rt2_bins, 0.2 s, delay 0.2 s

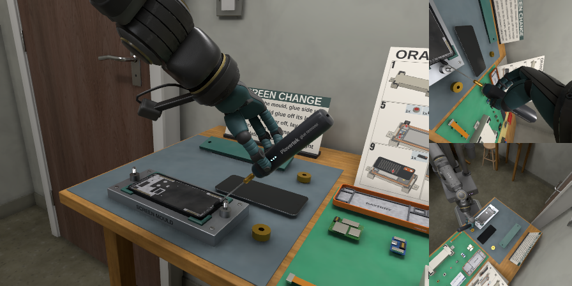R 527 2 127, 22 -52 -83, 92 39 0, 21, tips 11 22 104, 19 55 105, 5 55 106. Base. Camera 255 -271 286, 52 78 -34, 83 -55 2

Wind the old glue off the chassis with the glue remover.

0 129 128 128 128 128 128 236 128 128 128 128 128 128 128 128 128 128 128 128
